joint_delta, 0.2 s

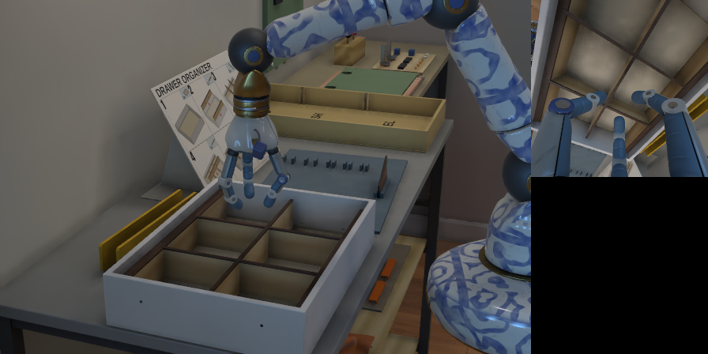R joints 1 24 14 86 -6 70 28, 541 78 159, 0 0 -100, 97 -25 0, 42, tips 0 -30 146, 25 14 146, -25 14 146. Torso joints 485. Camera 368 1355 696, 11 -93 -36, -99 -12 0

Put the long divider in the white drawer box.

R498491500458503553498503t500499500i502501500m498501500
